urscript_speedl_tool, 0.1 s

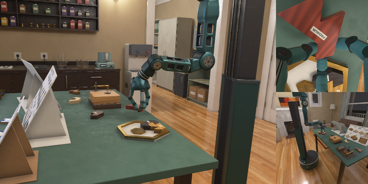R 17 316 1166, 0 100 0, 96 0 -26, 27, tips 0 -16 153, 28 16 153, -15 8 153. Base. Camera 386, 1 20 98, 100 -3 0

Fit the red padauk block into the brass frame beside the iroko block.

speedl(in_tool([-0.188, 0.104, -0.008, 0.00, 0.00, 0.64]), a=5)
rq_move(233)
set_thumb([0.000, 0.000, 0.000])
set_index([0.000, 0.000, 0.000])
set_middle([0.000, 0.000, 0.000])
set_base([0.000, 0.000, 0.00])
